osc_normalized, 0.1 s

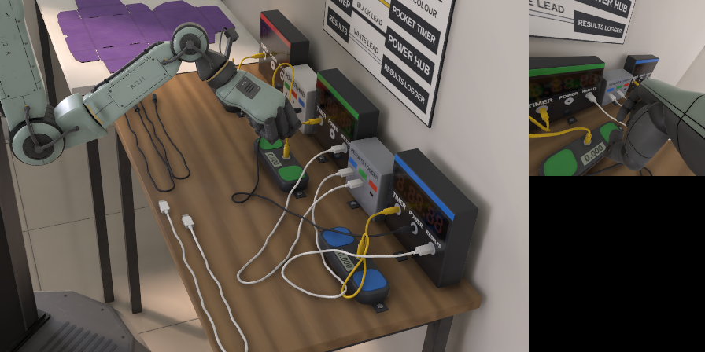R 485 307 891, 15 33 -93, 98 -19 10, 8, tips 22 37 129, 23 76 131, 8 52 89, -13 48 79. Base. Camera 1005 -902 1702, -34 75 -57, 90 43 4

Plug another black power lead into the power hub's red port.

[-0.151, 0.051, -0.027, 0.010, 0.006, 0.081, 0.86, 0.000, 0.000, 0.000, 0.000, 0.000, 0.000, 0.000, 0.000, 0.000, 0.000, 0.000, 0.000, 0.000, 0.000, 0.000]
